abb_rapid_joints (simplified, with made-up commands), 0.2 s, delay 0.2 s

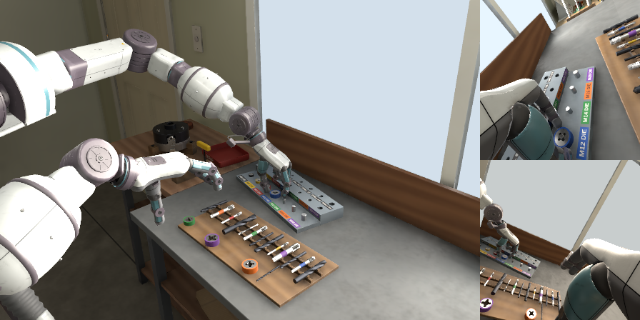R joints 93 34 -73 126 -134 53 -134, 578 162 282, 12 38 -92, 58 72 37, 119, tips 21 -14 152, 30 130 154, 6 130 154. L joints 46 91 -50 95 89 -24 0, 596 662 37, 1 -1 -100, -100 7 -1, 25, tips 21 -26 153, 22 -87 155, 9 -55 81. Torso joints 474. Base. Camera 1068 -556 790, -40 81 -44, 91 42 -5
T_ROB_R: MoveAbsJ [92.9,33.6,-73.3,126.1,-133.6,52.7,-134.1], v10, fine, tool0;
T_ROB_R: g_MoveTo 119.0;
T_ROB_R: Set_thumb [21.3,-13.6,151.9];
T_ROB_R: Set_index [29.9,129.6,153.6];
T_ROB_R: Set_middle [5.7,130.1,154.5];
T_ROB_L: MoveAbsJ [45.6,90.9,-50.5,94.8,89.0,-23.8,0.2], v10, fine, tool0;
T_ROB_L: g_MoveTo 24.5;
T_ROB_L: Set_thumb [20.9,-25.9,153.4];
T_ROB_L: Set_index [22.3,-86.6,154.7];
T_ROB_L: Set_middle [8.9,-55.1,80.8];
Set_torso [474.3];
Set_base [0.0,0.0,0.0];

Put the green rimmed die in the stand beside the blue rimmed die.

T_ROB_R: MoveAbsJ [92.9,33.6,-73.2,126.2,-133.6,52.7,-134.0], v10, fine, tool0;
T_ROB_R: Set_thumb [21.2,-13.5,151.9];
T_ROB_R: Set_index [30.0,129.5,153.6];
T_ROB_R: Set_middle [5.7,130.2,154.5];
T_ROB_L: MoveAbsJ [45.9,92.3,-50.0,96.0,89.5,-24.6,0.6], v80, fine, tool0;
T_ROB_L: g_MoveTo 23.6;
T_ROB_L: Set_thumb [21.8,-26.8,153.4];
T_ROB_L: Set_index [22.4,-88.2,154.7];
T_ROB_L: Set_middle [8.9,-54.5,92.5];
Set_base [0.1,-0.2,0.0];
